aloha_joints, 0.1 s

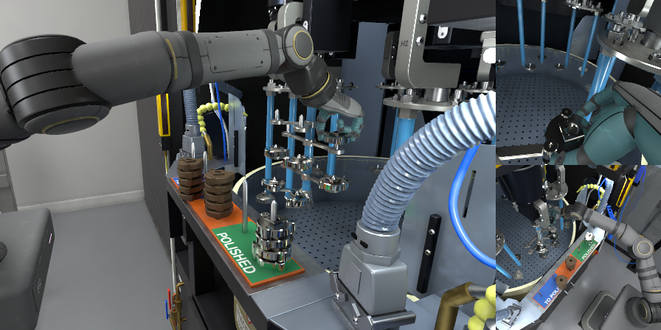R joints 46 67 84 60 103 -50 -119, 707 -70 1041, 29 46 -84, 84 -54 0, 31, tips 12 8 105, 13 67 105, 5 37 57. Torso joints 523. Base. Camera 283 -549 1163, 41 86 -29, 90 -43 1
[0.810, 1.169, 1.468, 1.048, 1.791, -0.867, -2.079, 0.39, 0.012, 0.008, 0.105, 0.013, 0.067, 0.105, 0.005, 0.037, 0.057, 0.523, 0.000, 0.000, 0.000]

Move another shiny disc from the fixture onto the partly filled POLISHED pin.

[0.889, 1.146, 1.506, 1.089, 1.824, -0.888, -2.111, 0.20, 0.014, 0.029, 0.102, 0.015, 0.048, 0.101, 0.005, 0.037, 0.055, 0.523, 0.000, 0.000, 0.000]
